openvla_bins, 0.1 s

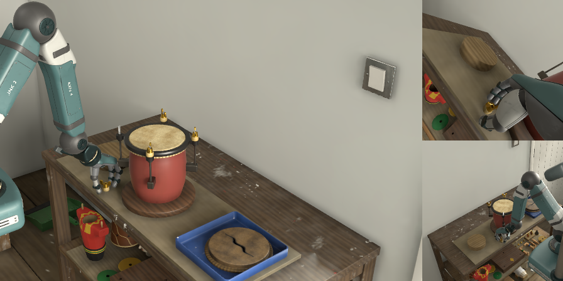R -318 137 1860, -2 88 47, 63 -36 69, 37, tips 15 21 124, 24 72 126, 6 73 125. Base. Camera 1029, 2 -88 -47

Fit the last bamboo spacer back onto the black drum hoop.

128 128 128 128 128 128 73 128 130 128 128 126 128 128 126 128 128 128 128
